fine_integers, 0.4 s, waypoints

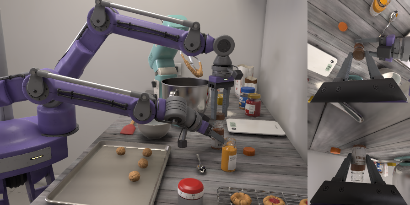R 427 611 37, 1 82 -58, -100 1 0, 43. L 428 610 128, 0 0 -100, -9 -100 0, 38. Camera 1082 -109 421, -80 54 -26, 56 83 0
42664,61093,3679,-16336,16530,8475,4284,42802,60951,12785,31363,-1403,-25,3817

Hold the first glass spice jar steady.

42653,61089,3665,-16341,16531,8475,3207,42701,60893,12388,31363,-1403,-25,0
